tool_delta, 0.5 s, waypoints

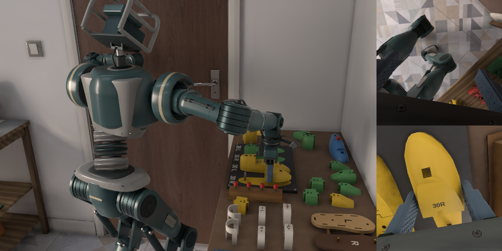R 272 671 1214, -1 100 1, -21 1 -98, 60. L -240 514 1596, 1 100 0, 97 -1 22, 110. Base. Camera 716, -1 36 93, 100 4 0

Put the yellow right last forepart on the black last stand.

R501500518500500500487 L500500500 B500500500
